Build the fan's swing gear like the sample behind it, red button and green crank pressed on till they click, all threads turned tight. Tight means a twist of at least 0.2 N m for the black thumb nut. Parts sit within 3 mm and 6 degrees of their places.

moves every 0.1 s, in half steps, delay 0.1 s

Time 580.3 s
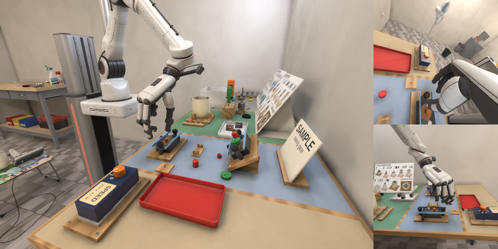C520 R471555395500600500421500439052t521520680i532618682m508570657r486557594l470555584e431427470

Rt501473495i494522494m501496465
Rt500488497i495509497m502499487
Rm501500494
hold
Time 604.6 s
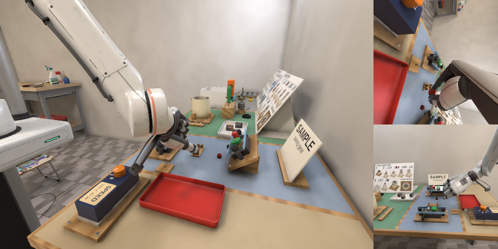C520 R499565380566564540447501585006t522546677i522583679m509563594r486559584l469558576e409446349

R445478578500488500500
R445480578500488500500
R445480578503488501500
R447480577503488501500
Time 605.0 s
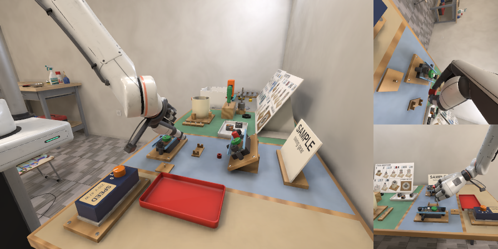C520 R487560398562564545441501581006t522546677i522583679m509563594r486559584l469558576e403438356

R453484568500490500500
R460492555500492500500
R476504532503494501500
R488512512503496501500
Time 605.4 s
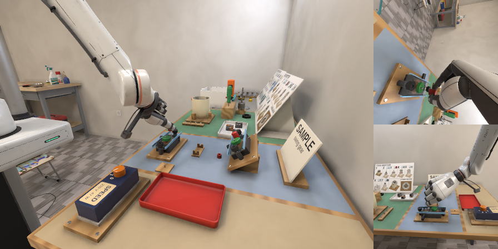C520 R478558412559564548436501577006t522546677i522583679m509563594r486559584l469558576e399433363

R496512502
R497506499
R497502499
hold
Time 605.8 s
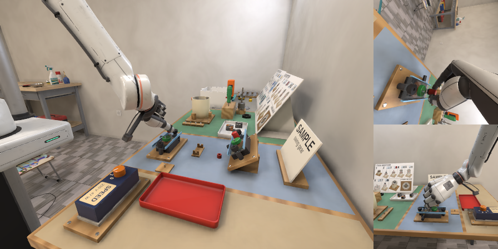C520 R477561413559564550435500576006t522546677i522583679m509563594r486559584l469558576e400434364

hold
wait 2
R499508498502500499500
R498516496
R498516496501500497500
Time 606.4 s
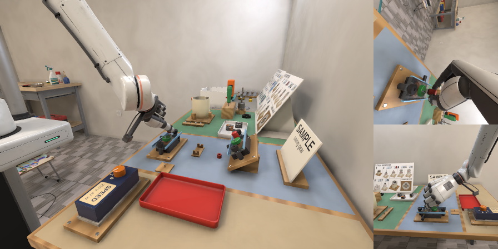C520 R478562413559564550435500576006t522546677i522583679m509563594r486559584l469558576e401435364

R499512498
R497508499
R497502499
hold
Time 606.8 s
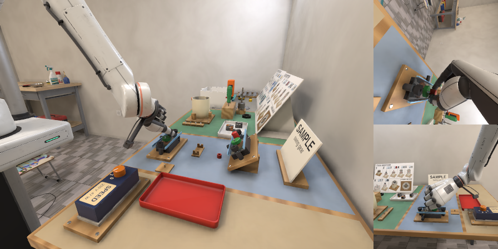C520 R478565413559563550435501576006t522546677i522583679m509563594r486559584l469558576e403437363

R497498499
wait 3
Rt500503499i500497499
Rt500501500i500499500
Rt500499500i500501500
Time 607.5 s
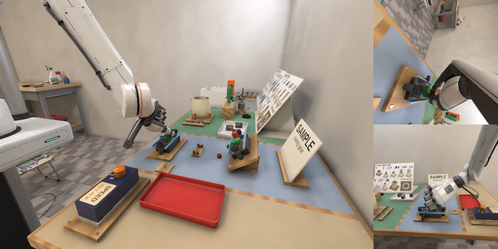C520 R478565413559563550435501576006t522545677i522583679m509563594r486559584l469558576e403437363

Rt500498500i500502500
Rt500498500i500503500
Rt500497500i499503500
Rt500493500i499509500m500500503r500500503l500499502
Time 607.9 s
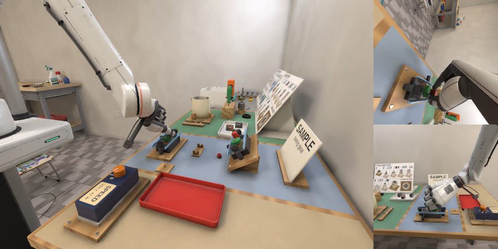C520 R478565413559563550435501576010t521543677i522586679m509563594r486559584l469558576e403437363

Rt500496499i499508499m500499507r500499507l501497504
Rt500498499i499506499m500499507l501498504
Rm500498505r500499506l501498504
Rt500501500m500500503r500500503l501500502
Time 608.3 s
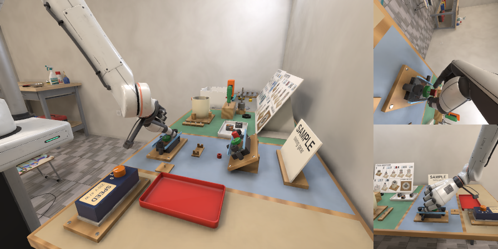C520 R478565413559563550435501576017t521539676i522593678m509562601r486558590l469555580e403437363

Rm500500503r500500503l501500503
hold
Ri500499500m499500502l500500502
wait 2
R495478498t500494500i500505500l501501501
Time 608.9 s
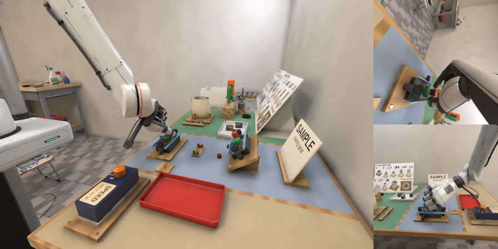C520 R478565413559563550435501576016t521540677i521594678m509561605r486557594l469555584e403437363

R489458496
R476450492494492496500
R461458488488482493500i500502500
R454480489481472489500
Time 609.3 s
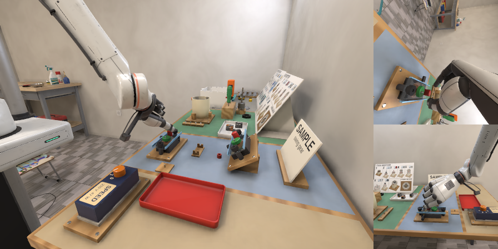C520 R475558412559563550433503575024t521534677i522598678m508562605r486557594l470556585e398432364

R452502493476464483500
R454512493472458480500
R458510492472456480500
R466508485473456482500
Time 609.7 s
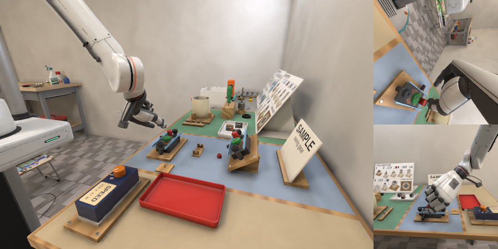C520 R465557410554565553419523554025t521534677i522599678m508562605r486557594l470556585e390427366

R471508483473456482500
R476504483474458479500
R480502483474458479500
R486500480474456479500
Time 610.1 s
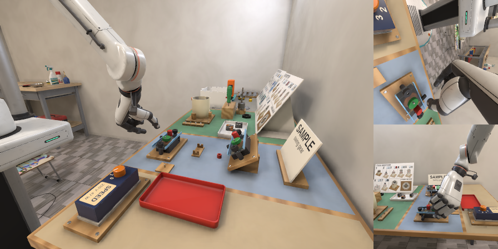C520 R459559407546568557412543520025t521534677i522599678m508562605r486557594l470556585e385424369

R492500479475456481500
R494500478475456481500
R499498480477456480500
R502498481477454480500
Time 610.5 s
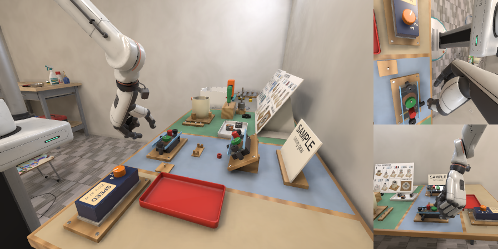C520 R456559403538572558419557483025t521534677i522599678m508562605r486557594l470556585e381422371

R505498482476454483500t500503500i499498500
R507498483476454483500t500505500i499496500
R511496486478454482500t500505500i499496500
R514496487479454484500t500505500i500495500
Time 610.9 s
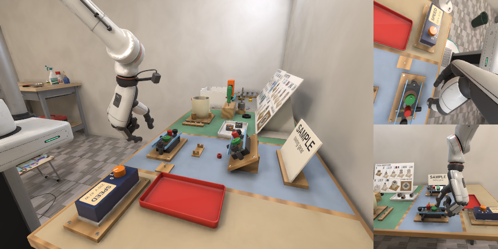C520 R457559399528577557440561448022t521536677i522598678m508561605r486557594l470556585e378421373

R514496488479454484500t500504500i500495500
R517494494479454484500t500504500i500495500
R518494496479452484500t500504500i500494500
R521494498478452486500t500504500i500494500
